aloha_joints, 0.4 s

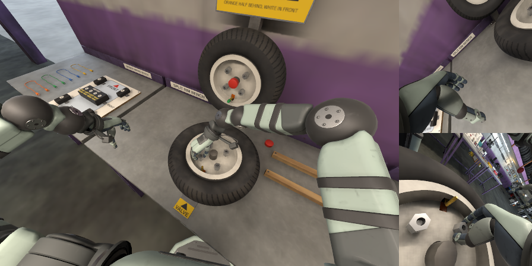R joints 116 0 39 82 -2 -47 -98, 452 64 102, 0 0 -100, -50 86 -1, 12, tips 13 21 105, 13 55 105, 5 36 62, -9 34 55. L joints 169 80 29 125 69 5 -53, 432 362 198, -1 1 -100, -100 6 1, 70, tips 13 2 105, 18 -81 105, 3 -81 105, -10 -81 102. Torso joints 766. Base. Camera 131 15 636, 64 10 -76, 16 -99 0
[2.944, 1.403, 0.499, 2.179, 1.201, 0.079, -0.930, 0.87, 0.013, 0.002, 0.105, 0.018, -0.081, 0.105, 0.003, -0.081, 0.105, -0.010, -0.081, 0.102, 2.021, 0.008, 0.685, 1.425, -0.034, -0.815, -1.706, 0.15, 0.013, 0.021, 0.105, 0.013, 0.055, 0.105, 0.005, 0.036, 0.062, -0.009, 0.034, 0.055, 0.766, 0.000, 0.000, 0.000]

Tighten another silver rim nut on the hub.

[2.947, 1.406, 0.499, 2.180, 1.204, 0.079, -0.931, 0.87, 0.013, 0.002, 0.105, 0.018, -0.080, 0.106, 0.003, -0.080, 0.105, -0.010, -0.081, 0.102, 2.050, 0.108, 0.758, 1.612, 0.080, -0.504, -1.502, 0.00, 0.014, 0.041, 0.098, 0.015, 0.040, 0.100, 0.005, 0.036, 0.060, -0.009, 0.034, 0.052, 0.766, 0.000, 0.000, 0.000]
